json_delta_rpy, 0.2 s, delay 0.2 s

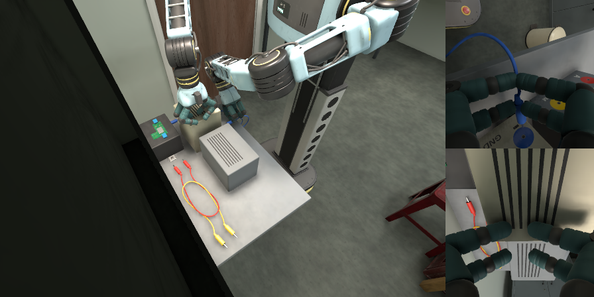R 479 52 144, 0 16 -99, -100 -8 -1, 14, tips 19 -15 107, 19 15 107, -19 17 109, -19 -17 109. L 321 36 38, -6 57 -82, 9 82 57, 0, tips 19 2 107, 19 -8 108, -19 -11 109, -19 9 108. Base. Camera 627 531 662, -25 -54 -81, -88 48 -4

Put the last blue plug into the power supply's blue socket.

{"right": {"grip": 0.35, "index": {"index_x": 0.0, "index_y": 1.1, "index_z": -0.1}}, "left": {"position": {"x": 7.5, "y": -2.2, "z": -0.4}, "rotation": {"roll": -2.6, "pitch": -0.6, "yaw": 0.9}}}
